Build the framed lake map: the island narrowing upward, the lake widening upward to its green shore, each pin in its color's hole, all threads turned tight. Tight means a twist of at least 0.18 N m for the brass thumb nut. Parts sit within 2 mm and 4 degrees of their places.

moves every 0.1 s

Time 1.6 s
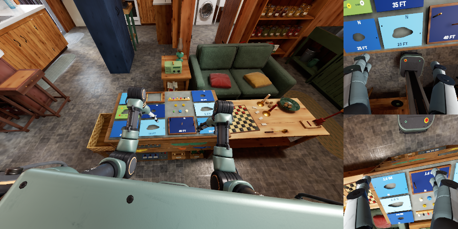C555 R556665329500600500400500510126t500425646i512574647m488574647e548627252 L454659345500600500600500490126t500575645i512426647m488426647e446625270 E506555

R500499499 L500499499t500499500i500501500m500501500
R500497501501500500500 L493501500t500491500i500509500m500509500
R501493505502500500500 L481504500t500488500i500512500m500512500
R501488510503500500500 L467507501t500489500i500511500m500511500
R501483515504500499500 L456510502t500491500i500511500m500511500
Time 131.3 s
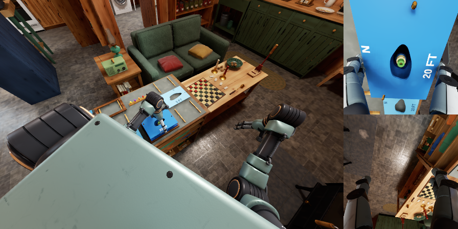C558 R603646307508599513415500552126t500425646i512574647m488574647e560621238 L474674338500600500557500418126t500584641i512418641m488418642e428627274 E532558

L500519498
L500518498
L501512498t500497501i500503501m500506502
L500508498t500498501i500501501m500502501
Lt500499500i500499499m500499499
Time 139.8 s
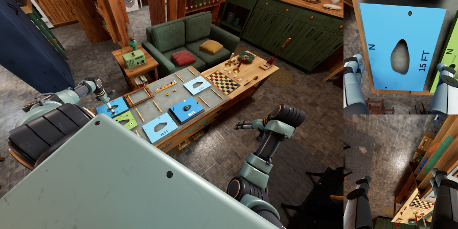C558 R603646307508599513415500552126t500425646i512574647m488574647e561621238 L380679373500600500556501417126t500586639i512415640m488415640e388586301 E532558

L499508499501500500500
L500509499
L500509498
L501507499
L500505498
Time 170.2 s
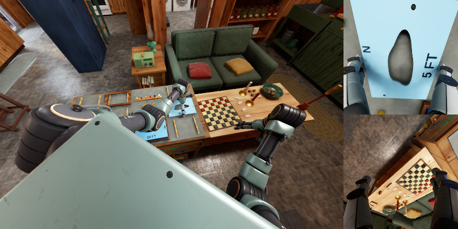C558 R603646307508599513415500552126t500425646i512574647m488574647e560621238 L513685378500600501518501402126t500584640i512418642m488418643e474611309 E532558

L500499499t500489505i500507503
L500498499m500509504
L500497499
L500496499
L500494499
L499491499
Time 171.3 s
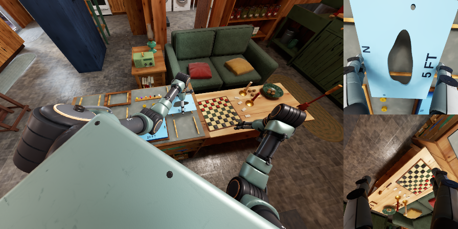C559 R603646307508599513415500552126t500425646i512574647m488574647e560621237 L511671375500600501518501402126t500583641i512418642m488418642e470615305 E532558

L466479468
L458493461
L456499459
L456499458
L456499459
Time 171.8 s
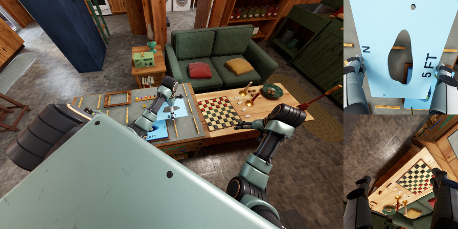C558 R603646307508599513415500552126t500425646i512574647m488574647e560621238 L492665357500600502518502402126t500583641i512418642m488418642e450626290 E532558

L457499459
L457499459
L458498460
L459498463499500500500
L464499466498500500500
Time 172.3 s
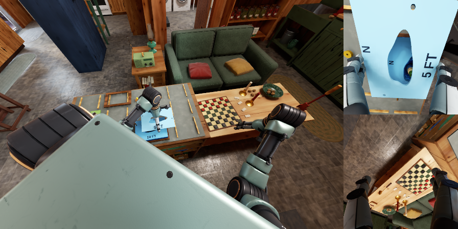C558 R603646307508599513415500552126t500425646i512574647m488574647e560621238 L470665337500600502518501402126t500583641i512418642m488418642e419624278 E532558

L470499471
L479501479
L487504488
L494505494
hold
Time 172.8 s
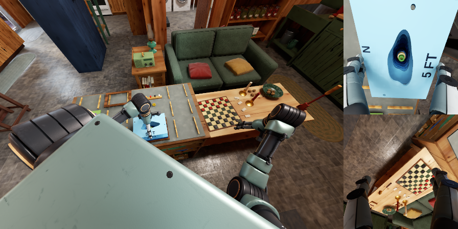C558 R603646307508599513415500552126t500425646i512574647m488574647e560621238 L461666328500600500518500402126t500583641i512418642m488418642e401614275 E532558

hold
L500499499
hold
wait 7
L501500499
L502501498
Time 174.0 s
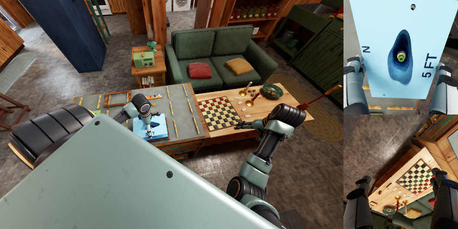C558 R603646307508599513415500552126t500425646i512574647m488574647e560621238 L461667328500600500518500402126t500583641i512418642m488418642e402614274 E532558

L501502498
L501503498
L500503499
L500504499
L499504499
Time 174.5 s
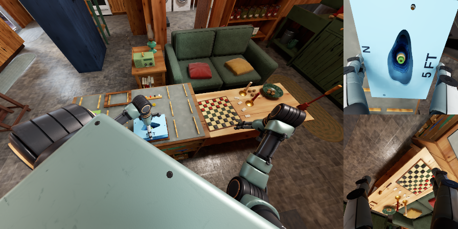C558 R603646307508599513415500552126t500425646i512574647m488574647e560621238 L461669327500600500518500402126t500583641i512418642m488418642e403616273 E532558

L500504499
hold
hold
hold
L500507498
L500515498
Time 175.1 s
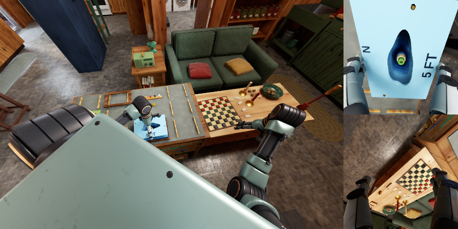C558 R603646307508599513415500552126t500425646i512574647m488574647e560621238 L461671328500600500518500402126t500583641i512418642m488418642e404617272 E532558

L500517498
L500514499t500493503i500506502m500507503
L499511499t500497501i500503501m500503501
Lt500500499i500499500m500501500
Lt500501499i500498499m500499499
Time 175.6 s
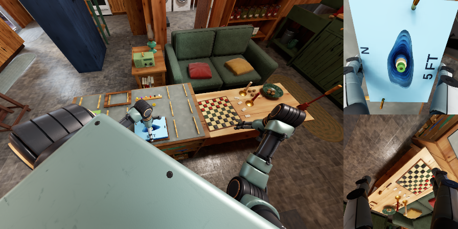C558 R603646307508599513415500552126t500425646i512574647m488574647e560621238 L461677327500600500518500402126t500585639i512417641m488417641e407619269 E532558

Lt500502498i500497498m500497498
Lt500504498i500496497m500496497
Lt500504497m500495496
Lt500503498i500497498
hold
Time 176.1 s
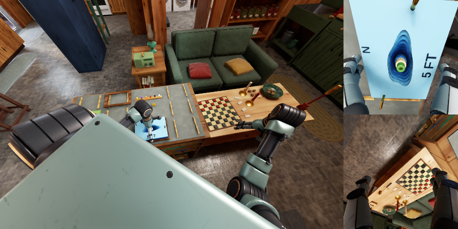C558 R603646307508599513415500552126t500425646i512574647m488574647e560621238 L461677327500600500518500402126t500589636i512413638m488412638e407619269 E532558

Lm500499500
hold
hold
L500489499
L499478500t500498502i500503502m500504502
L496467505t500499501i500502501
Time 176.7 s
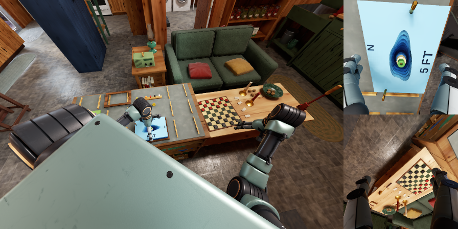C558 R603646307508599513415500552126t500425646i512574647m488574647e560621238 L460672328500600500518500402126t500589637i512413638m488413638e405617271 E532558

L490466511t500496502i500504502m500506503
L481476523t500499500i500500501m500500501
L473490533t500497502i500502501m500502501
L468496539t500495503i500504502m500503502
L470498537t500503499i500501501m500501501
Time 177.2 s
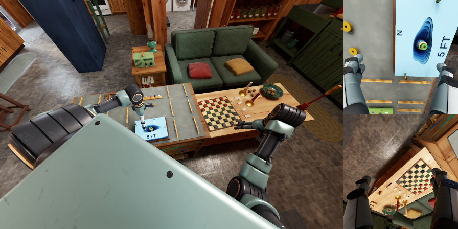C558 R603646307508599513415500552126t500425646i512574647m488574647e560621238 L449664342500600500518500402126t500584639i512417640m488417641e390599289 E532558

L476498529t500499500i500503501m500502501
L483498521t500502499i500498499m500498499
L492498510
L497498503
hold
